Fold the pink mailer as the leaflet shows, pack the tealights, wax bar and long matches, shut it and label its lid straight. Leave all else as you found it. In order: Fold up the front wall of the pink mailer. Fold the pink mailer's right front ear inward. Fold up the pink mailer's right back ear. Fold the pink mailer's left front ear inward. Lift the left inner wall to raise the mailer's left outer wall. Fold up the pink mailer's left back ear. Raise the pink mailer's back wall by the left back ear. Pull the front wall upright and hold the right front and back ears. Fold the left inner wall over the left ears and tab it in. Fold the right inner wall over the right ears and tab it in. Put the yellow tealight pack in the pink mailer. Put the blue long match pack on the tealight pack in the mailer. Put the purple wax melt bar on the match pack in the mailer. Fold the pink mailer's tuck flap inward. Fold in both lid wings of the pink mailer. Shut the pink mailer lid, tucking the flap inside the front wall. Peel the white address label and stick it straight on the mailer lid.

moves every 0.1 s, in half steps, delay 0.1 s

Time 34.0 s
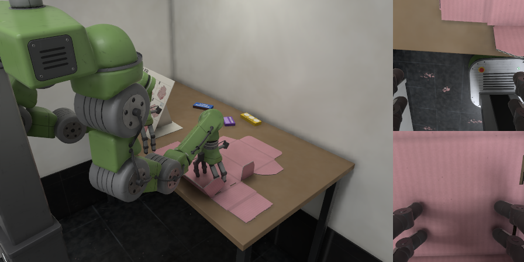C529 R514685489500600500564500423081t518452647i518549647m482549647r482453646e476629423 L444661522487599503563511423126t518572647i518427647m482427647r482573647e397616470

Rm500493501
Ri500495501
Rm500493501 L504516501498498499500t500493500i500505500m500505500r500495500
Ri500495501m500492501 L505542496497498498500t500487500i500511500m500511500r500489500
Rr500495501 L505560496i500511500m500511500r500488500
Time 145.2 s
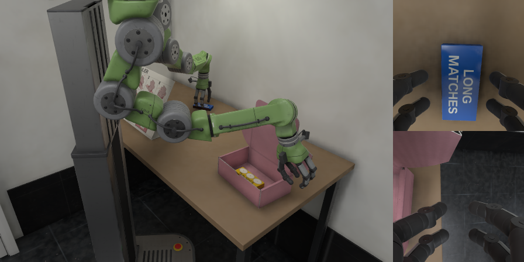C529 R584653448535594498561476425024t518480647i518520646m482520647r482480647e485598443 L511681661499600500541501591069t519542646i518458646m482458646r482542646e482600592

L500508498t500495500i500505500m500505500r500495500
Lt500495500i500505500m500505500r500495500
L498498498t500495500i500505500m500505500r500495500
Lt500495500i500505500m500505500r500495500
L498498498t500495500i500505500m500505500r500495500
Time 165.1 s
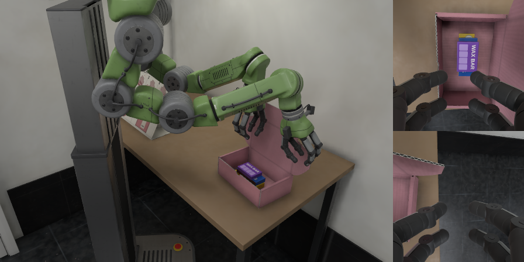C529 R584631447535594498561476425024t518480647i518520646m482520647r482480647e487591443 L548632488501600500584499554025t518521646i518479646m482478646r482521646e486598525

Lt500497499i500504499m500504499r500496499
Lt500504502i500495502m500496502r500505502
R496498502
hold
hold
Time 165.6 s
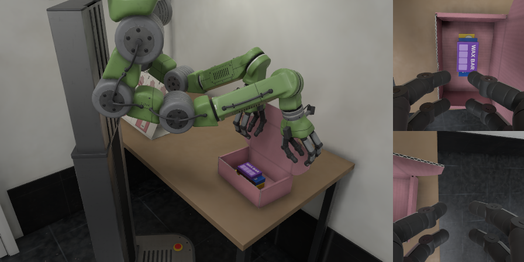C529 R584632447535594498561476425024t518480647i518520646m482520647r482480647e487591443 L548632488501600500584500554020t518518646i518483646m482482646r482517646e486597525

R498498502
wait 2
B499498502
B495491508
B490482518
B486472527
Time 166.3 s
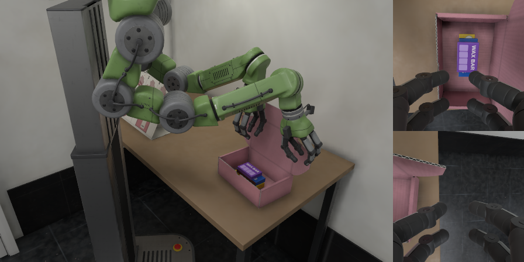C529 R584632448535594498562476426024t518480647i518520646m482520647r482480647e487591442 L547632488500600500584500555022t518519647i518481646m482482646r482519646e485597524

B481463535
B477456542
B475450548
B473445552
B472442556
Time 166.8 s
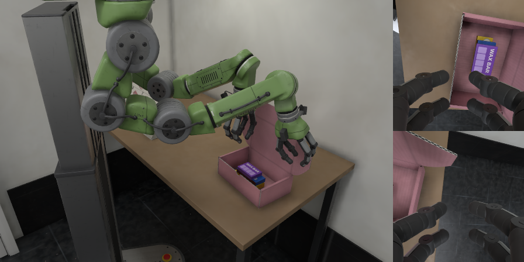C529 R579631446535594504572476435024t518480647i518520646m482520647r482480647e484591426 L537632480501600500575499566022t518519647i518481646m482482646r482519646e471597507

B472441557
B472441557
B472442555
B473446551
B476452546
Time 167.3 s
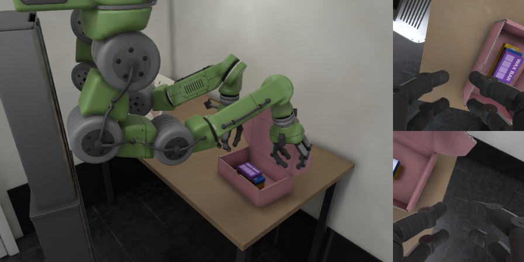C529 R574631442533594511584476452024t518480647i518520646m482520647r482480647e485591403 L526632466501600500560500580022t518519647i518481646m482482646r482519646e455598479

B479458541
B483466534
B487474525
B491484516
B496493507
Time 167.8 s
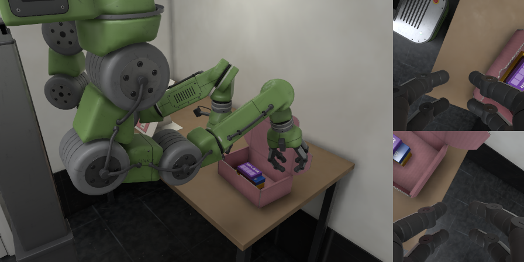C529 R570631438531594516590476464024t518480647i518520646m482520647r482480647e489591387 L520632455501600501547499588022t518519647i518481646m482482646r482519646e447598458

hold
hold
hold
hold
hold
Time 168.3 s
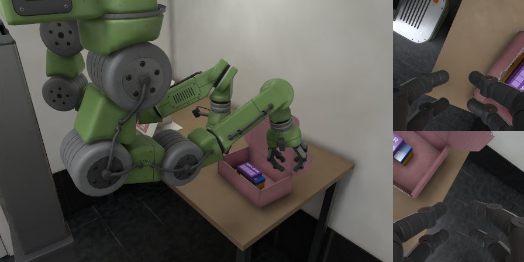C529 R570632439531594516591476466024t518480647i518520646m482520647r482480647e489591386 L519632456500600500546500589022t518519647i518481646m482482646r482519646e447598457

hold
hold
hold
hold
R497502501 L497502501
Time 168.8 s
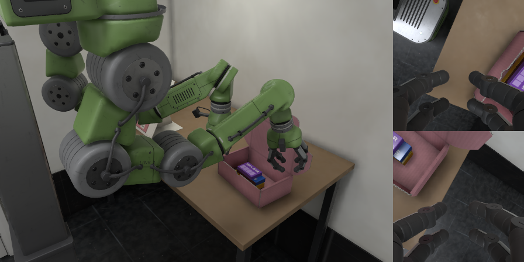C529 R570631438531594516591476465024t518480647i518520646m482520647r482480647e489591386 L519632455501600500546499589022t518519647i518481646m482482646r482519646e447598456

R498512499e500514500 L498512499e500514500
R496528498e502530501 L498528499e500530500
R496542498e500542500 L498542499e500544500
R498552499e500546500 L498552499e500552500
R497550501e502546501 L498548499e500550500
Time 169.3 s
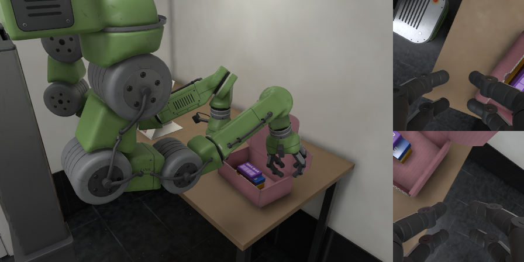C529 R570638438531594516591476465024t518480647i518520646m482520647r482480647e489596386 L519638455500600500546500589022t518519647i518481646m482482646r482519646e447604456

R497544501e502546501 L497544501e500544500
R498540499e502544501 L497540501e500542500
R498540499e502542501 L498542499e502544501
R498534499e502540501 L498534499e502538501
R498520499e504530502 L498520499e503526499
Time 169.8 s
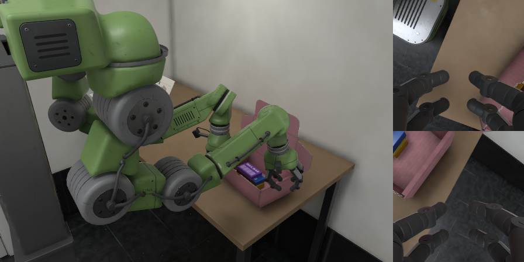C529 R570651438531594516591476465024t518480647i518520646m482520647r482480647e489609386 L519651455501600500546500589022t518519647i518481646m482482646r482519646e447616456

Le504510502
hold
hold
hold
hold
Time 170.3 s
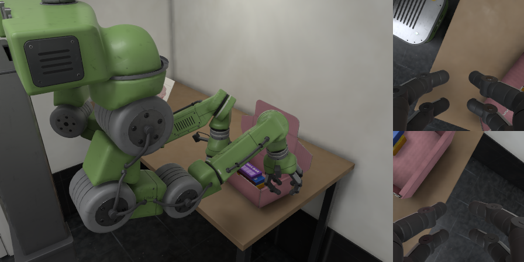C529 R570653438531594516591476465024t518480647i518520646m482520647r482480647e489613386 L519654455500600500546500589022t518519647i518481646m482482646r482519646e447620456

R496482518505520503500t500501500i500499500m500499500r500501500e513508515 L508488541495508496500t500501500i500499501m500498501r500501501e504488515
R495464535510540507500 L520474582493514492500
R495458544512546508500 L524470597491516491500i500499500m500499500r500501500
R495458544514546509500 L524470597490516489500
R496458542514546509500 L524470595490516489500
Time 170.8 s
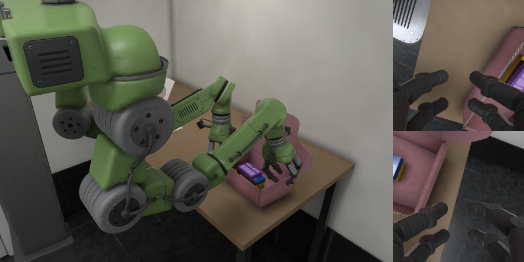C529 R570646445531594514578483440022t518481647i518519646m482519647r482481647e492612390 L524649471505600494555502583023t518520647i518480647m482480647r482520647e449616462

R495458540514546509500 L523468592492516490500
R496458538514546509500 L523468594492516490500
R495456540514546509500 L523468594492516490500
R497458540512546508500 L524468595492516490500
R497458540512546508500 L524470595492516490500
